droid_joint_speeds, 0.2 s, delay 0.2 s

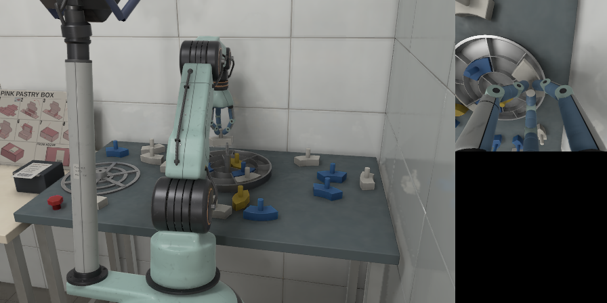R joints -7 28 65 -1 76 43, 566 74 111, -2 1 -100, 81 -58 -2, 9, tips 0 -13 146, 11 4 146, -12 7 146. Torso joints 153. Base. Camera -802 -294 600, 90 23 -37, 23 -97 -2

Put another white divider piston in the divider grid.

[0.00, 0.02, 0.04, 0.00, -0.06, 0.00, 1.00, 0.000, -0.011, 0.006, 0.011, 0.012, 0.008, -0.012, 0.007, 0.008, 0.000, 0.000, 0.000, 0.00]
